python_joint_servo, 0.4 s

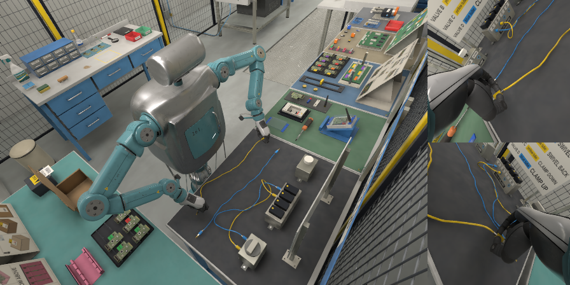R joints 25 78 -81 141 -4 -51 70, 254 -244 46, 0 -2 -100, 92 40 -1, 0, tips 18 36 106, 19 56 108, 7 44 64. L joints 21 83 -70 137 7 -44 65, 277 291 46, -3 6 -100, -93 35 5, 0, tips 18 -37 105, 19 -56 108, 6 -43 64. Torso joints 411. Base. Camera 712 -499 1056, -49 46 -74, 77 62 -13
right.servo_j([0.443, 1.363, -1.407, 2.470, -0.065, -0.883, 1.220])
right.gripper.move(0.000)
right.move_thumb(0.018, 0.036, 0.106)
right.move_index(0.019, 0.056, 0.108)
right.move_middle(0.007, 0.044, 0.064)
left.servo_j([0.361, 1.450, -1.219, 2.389, 0.116, -0.773, 1.131])
left.gripper.move(0.000)
left.move_thumb(0.018, -0.037, 0.105)
left.move_index(0.019, -0.056, 0.108)
left.move_middle(0.006, -0.043, 0.064)
torso.move(0.411)
base.move(0.000, 0.000, 0.000)

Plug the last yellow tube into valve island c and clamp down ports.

right.servo_j([0.804, 1.115, -1.453, 2.239, 0.553, -0.659, 0.565])
right.move_thumb(0.021, 0.055, 0.094)
right.move_index(0.023, 0.037, 0.094)
right.move_middle(0.007, 0.044, 0.063)
left.servo_j([0.743, 1.325, -1.302, 2.131, 0.997, -0.587, 0.099])
left.move_thumb(0.021, -0.055, 0.094)
left.move_index(0.023, -0.037, 0.094)
left.move_middle(0.006, -0.045, 0.063)
torso.move(0.410)
